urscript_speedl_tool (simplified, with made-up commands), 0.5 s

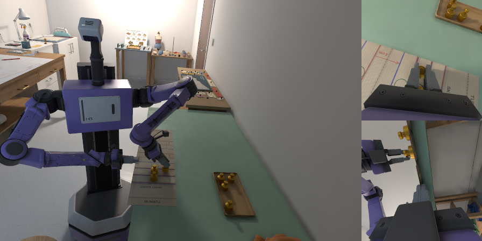R -155 711 911, 100 0 7, 0 100 0, 0. L 0 658 838, 59 79 12, 20 0 -98, 17. Base. Camera 715, 5 45 89, 99 -11 0

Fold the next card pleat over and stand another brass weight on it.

right: speedl(in_tool([0.000, 0.000, 0.000, 0.00, 0.00, 0.00]), a=5)
right: rq_move(255)
left: speedl(in_tool([-0.068, -0.071, -0.046, 0.00, 0.00, 0.00]), a=5)
left: rq_move(255)
set_base([0.000, 0.000, 0.000])
